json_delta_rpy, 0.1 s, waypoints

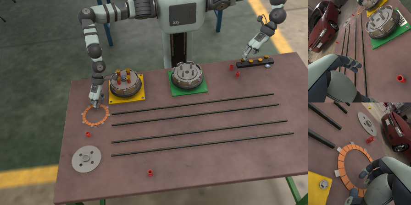R 489 -486 19, -1 0 -100, 89 -45 -1, 14, tips 14 21 91, 14 58 92, 5 37 62, -8 34 56. L 425 287 169, 0 -1 -100, -48 88 -1, 75, tips 13 5 104, 20 -83 105, 5 -83 105, -8 -34 55. Base. Camera 1364 -195 1052, -63 -1 -78, 9 99 -9

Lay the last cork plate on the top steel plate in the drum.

{"right": {"position": {"x": 0.0, "y": -0.2, "z": -4.9}, "rotation": {"roll": 0.0, "pitch": -0.1, "yaw": 0.0}, "thumb": {"thumb_x": 0.0, "thumb_y": 0.5, "thumb_z": -0.1}, "index": {"index_x": 0.0, "index_y": -0.4, "index_z": -0.1}, "middle": {"middle_x": 0.0, "middle_y": 0.0, "middle_z": 0.1}, "ring": {"ring_x": -0.1, "ring_y": -0.7, "ring_z": -0.3}}, "left": {"position": {"x": 0.2, "y": 0.1, "z": -0.2}, "rotation": {"roll": 0.5, "pitch": -0.1, "yaw": -0.1}, "grip": 0.91, "thumb": {"thumb_x": 0.1, "thumb_y": 0.0, "thumb_z": 0.0}, "index": {"index_x": -0.1, "index_y": 0.0, "index_z": 0.0}, "middle": {"middle_x": 0.0, "middle_y": -0.2, "middle_z": 0.0}, "ring": {"ring_x": 0.0, "ring_y": -0.1, "ring_z": -0.2}}, "base": {"forward": 0.5, "left": -0.5, "turn_left": 0.0}}
